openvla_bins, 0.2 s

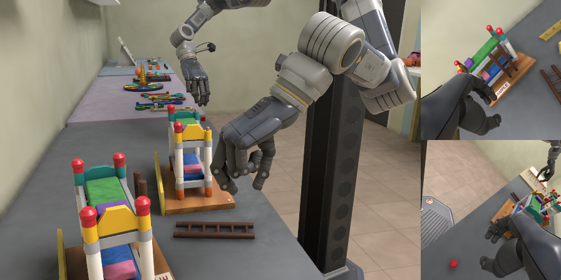R -36 -133 1240, 1 95 31, 42 28 -86, 32, tips 15 23 124, 24 70 125, 6 71 126, -10 40 66, -21 39 59. L 53 66 563, 1 95 31, 99 -7 15, 25, tips 15 -27 124, 23 -67 126, 7 -67 125, -10 -40 66, -21 -39 59. Base. Camera 426, -1 -95 -32

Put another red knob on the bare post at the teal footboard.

130 147 149 129 127 127 86 128 128 128 128 128 128 128 128 128 128 128 128 128 128 128 128 128 128 128 128 128 67 128 128 128 128 128 128 128 128 128 128 128 128 128 128 128 128 128 128
